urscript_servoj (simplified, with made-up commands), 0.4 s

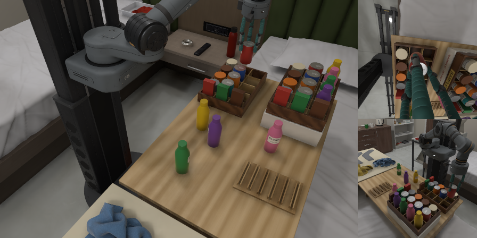R joints -9 -58 53 55 -25 85 -97, 402 472 968, 0 0 -100, 64 77 0, 51. Torso joints 783. Base. Camera 719 -603 1562, -38 62 -69, 85 53 0
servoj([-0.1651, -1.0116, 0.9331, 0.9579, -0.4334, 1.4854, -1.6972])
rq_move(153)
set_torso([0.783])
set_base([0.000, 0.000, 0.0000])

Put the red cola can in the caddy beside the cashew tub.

servoj([-0.1522, -1.0239, 0.9527, 0.9606, -0.4182, 1.4518, -1.6805])
rq_move(172)
set_base([0.000, 0.000, 0.0002])
